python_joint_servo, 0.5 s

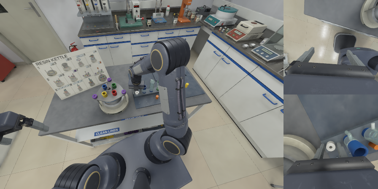R joints -28 38 -27 101 -5 46 34, 466 -159 49, 0 1 -100, -42 -91 0, 42. L joints -22 -19 -20 106 -26 93 2, 271 340 286, 0 0 -100, 0 -100 0, 110. Torso joints 486. Base. Head -22 55. Camera 39 -26 659, 53 -22 -82, -37 -93 0
right.servo_j([-0.494, 0.668, -0.469, 1.769, -0.080, 0.800, 0.597])
right.gripper.move(0.042)
left.servo_j([-0.382, -0.330, -0.347, 1.843, -0.461, 1.624, 0.032])
left.gripper.move(0.110)
torso.move(0.486)
base.move(0.000, 0.000, 0.000)
head.move(-0.384, 0.960)

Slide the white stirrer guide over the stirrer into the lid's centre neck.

right.servo_j([-0.495, 0.670, -0.469, 1.766, -0.081, 0.802, 0.598])
right.gripper.move(0.000)
